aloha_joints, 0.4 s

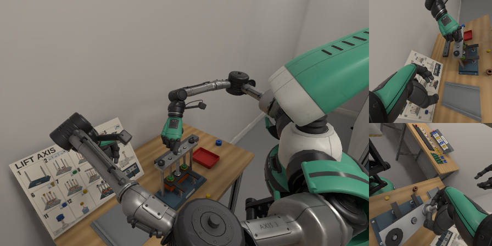R joints 108 48 -94 102 122 -66 -49, 466 -75 972, 0 -1 -100, -11 99 -1, 8, tips 18 30 107, 18 61 109, 6 45 63, -10 43 56, -22 42 51. L joints 118 40 -98 68 129 -73 -50, 602 159 1066, 2 -1 -100, -25 97 -1, 40, tips 15 -20 124, 24 -74 125, 7 -75 125, -10 -40 66, -21 -39 59. Torso joints 212. Base. Camera 273 554 1498, 22 -83 -51, -97 -26 1
[2.061, 0.704, -1.711, 1.184, 2.257, -1.282, -0.872, 0.41, 0.015, -0.020, 0.124, 0.024, -0.074, 0.125, 0.007, -0.075, 0.125, -0.010, -0.040, 0.066, -0.021, -0.039, 0.059, 1.879, 0.844, -1.634, 1.772, 2.133, -1.144, -0.848, 0.09, 0.018, 0.030, 0.107, 0.018, 0.061, 0.109, 0.006, 0.045, 0.063, -0.010, 0.043, 0.056, -0.022, 0.042, 0.051, 0.212, 0.000, 0.000, 0.000]

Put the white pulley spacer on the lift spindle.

[2.063, 0.706, -1.711, 1.188, 2.256, -1.282, -0.870, 0.41, 0.015, -0.020, 0.124, 0.024, -0.074, 0.125, 0.007, -0.075, 0.125, -0.010, -0.040, 0.066, -0.021, -0.039, 0.059, 1.964, 0.835, -1.630, 1.753, 2.192, -1.195, -0.828, 0.16, 0.017, 0.024, 0.108, 0.017, 0.068, 0.108, 0.006, 0.045, 0.065, -0.010, 0.043, 0.057, -0.022, 0.041, 0.052, 0.212, 0.000, 0.000, 0.000]
